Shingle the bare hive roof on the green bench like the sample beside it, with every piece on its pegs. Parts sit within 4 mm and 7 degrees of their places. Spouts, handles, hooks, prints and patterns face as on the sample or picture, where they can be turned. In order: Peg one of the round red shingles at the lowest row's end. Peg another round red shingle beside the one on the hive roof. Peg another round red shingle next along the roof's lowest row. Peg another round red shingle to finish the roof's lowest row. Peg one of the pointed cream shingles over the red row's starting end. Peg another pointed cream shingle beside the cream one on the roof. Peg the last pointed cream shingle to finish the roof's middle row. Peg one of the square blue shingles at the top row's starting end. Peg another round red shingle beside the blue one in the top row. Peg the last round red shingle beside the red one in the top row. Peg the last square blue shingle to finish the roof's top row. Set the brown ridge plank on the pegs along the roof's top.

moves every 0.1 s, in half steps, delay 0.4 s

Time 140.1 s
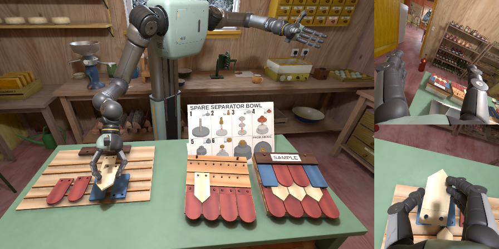C533 R431628369500576435406478474043t500467645i523527646m500528646r477535647e406592491 L635528484520506402407469479126t500576645i523426647m500426647r477426647e603521629

R607498492497502501500r500490498
R604500494498502499500
R605502497e522484421
R607502501500502500500t500507499m500501500r500491499
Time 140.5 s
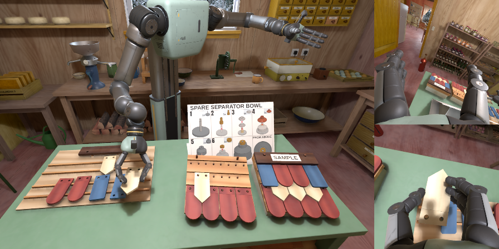C533 R451628365499576435405478476041t500467645i523526645m500526646r477535647e410593482 L635528484520507402407469479126t500576645i523426647m500426647r477426647e603521629

R606502502500502500500t500506499i500500501
R608504503498502499500
R606506502
R606506502
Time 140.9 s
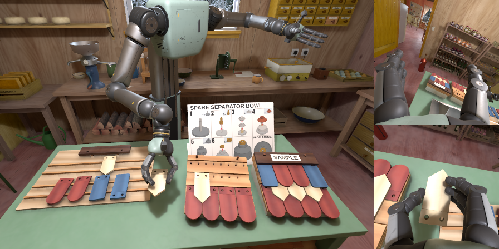C533 R477628363497575434405477478039t500468645i523526645m500525646r477536647e412590466 L635528484520506402407469479126t500576645i523426647m500426647r477426647e603521629

R605510502500502500500
R606512500t500505500
R601516495i500501500
R589518493r500491499
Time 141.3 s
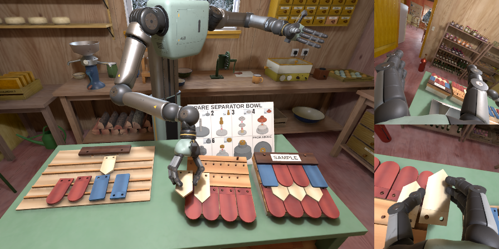C533 R501630363496574433405477481040t500468645i523526646m500526646r477536647e423586450 L635528484520507402407469479126t500576645i523426647m500426647r477426647e603521629

R559520494t500505499m500501501
R532518498t500504499r500492499
R511510501i500501500m500502500r500493499
R500502500t500503499m500501500
